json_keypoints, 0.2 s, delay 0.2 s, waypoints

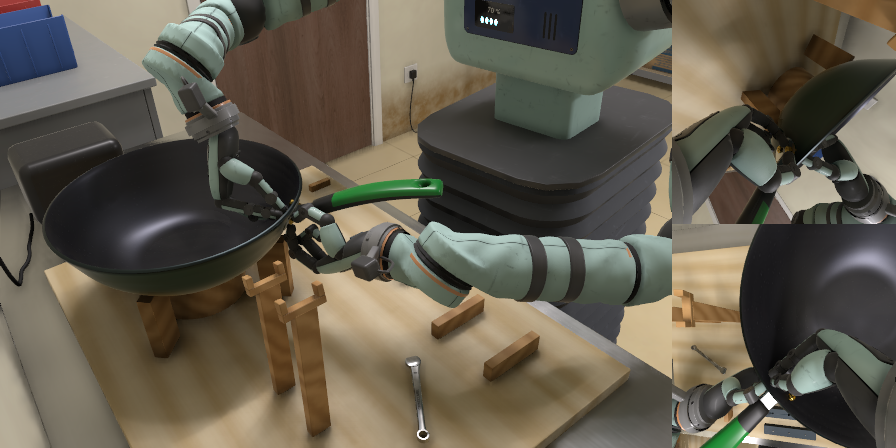R 507 -32 1018, -42 78 -46, 44 -27 -86, 0, tips 11 35 104, 18 40 105, 3 38 104. L 495 -23 1006, 17 -87 47, -12 46 88, 2, tips 14 -27 90, 17 -47 91, 6 -37 56. Base. Camera 831 484 1397, -52 -65 -56, -75 66 -7
{"right": {"points": [556.9, -125.8, 1073.6, 502.6, -29.1, 1026.7, 511.3, -34.6, 1009.6], "thumb": [11.0, 34.9, 104.1], "index": [18.3, 40.0, 104.9], "middle": [3.4, 37.7, 104.0]}, "left": {"points": [474.2, 80.5, 949.4, 493.5, -18.3, 1015.6, 496.2, -28.3, 996.3], "thumb": [14.1, -27.5, 90.4], "index": [16.6, -47.4, 90.8], "middle": [5.5, -36.6, 56.0]}, "base": [0.0, 0.0, 0.000]}

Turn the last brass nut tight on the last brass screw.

{"right": {"points": [556.2, -124.6, 1073.1, 501.9, -27.9, 1026.2, 510.9, -33.4, 1008.7], "thumb": [13.5, 40.2, 102.6], "index": [17.4, 37.4, 103.9], "middle": [3.5, 38.9, 104.5]}, "left": {"points": [467.5, 75.0, 943.0, 497.6, -15.5, 1017.1, 492.6, -30.9, 995.4], "thumb": [14.2, -24.7, 90.6], "index": [16.5, -50.3, 90.8], "middle": [5.5, -36.6, 55.3]}}
